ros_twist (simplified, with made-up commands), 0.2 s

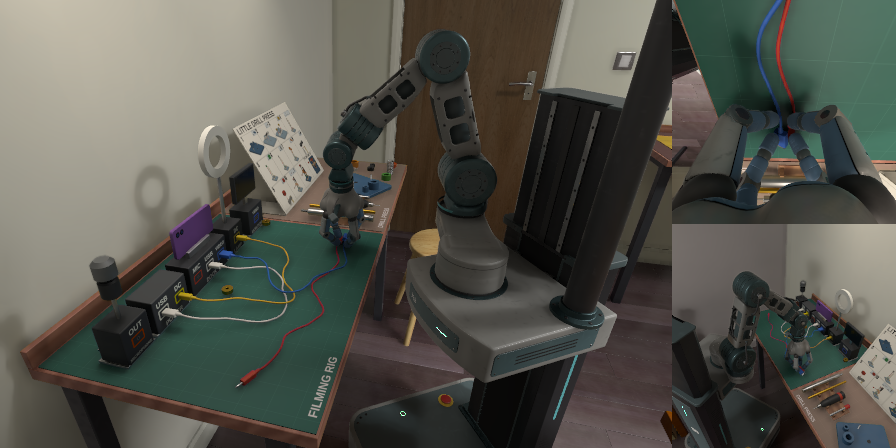R 225 -316 826, -9 -16 -98, 25 -96 13, 25, tips 0 -22 157, 19 0 156, 0 22 157, -23 0 158. Base. Camera 551 588 1361, -29 -84 -46, -95 32 0

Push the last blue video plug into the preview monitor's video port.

twist: {linear: {x: -0.001, y: 0.003, z: 0.005}, angular: {x: 0.05, y: -0.03, z: 0.00}}
gripper: {position: 0.037}
thumb: {thumb_x: 0.000, thumb_y: -0.035, thumb_z: -0.001}
index: {index_x: 0.045, index_y: 0.000, index_z: 0.004}
middle: {middle_x: 0.000, middle_y: 0.039, middle_z: 0.000}
ring: {ring_x: -0.031, ring_y: 0.000, ring_z: -0.002}
cmd_vel: {linear: {x: 0.000, y: 0.000}, angular: {z: 0.00}}
